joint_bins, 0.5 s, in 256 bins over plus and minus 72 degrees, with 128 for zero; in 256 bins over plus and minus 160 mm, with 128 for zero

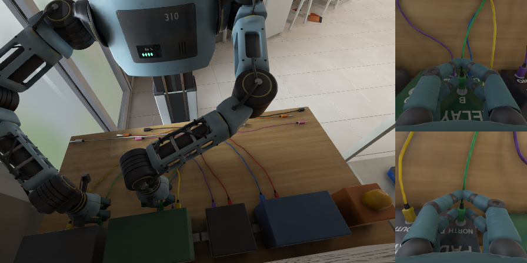R joints 64 56 -91 94 73 -69 -53, 452 -283 48, 0 0 -100, -7 100 0, 0, tips 19 -1 130, 19 8 130, -19 12 130, -19 -11 130. L joints 72 -2 -93 67 75 -82 -19, 447 -74 106, -1 0 -100, 0 100 0, 0, tips 19 5 131, 19 -4 132, -19 -10 130, -19 14 131. Torso joints 794. Base. Camera 624 41 674, -59 5 -81, 13 99 -4

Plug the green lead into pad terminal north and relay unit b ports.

128 129 128 129 128 128 128 0 128 128 128 128 128 128 128 128 128 128 128 128 128 128 128 129 128 128 129 1 128 128 128 128 128 128 128 128 128 128 128 128 128 128 128 128
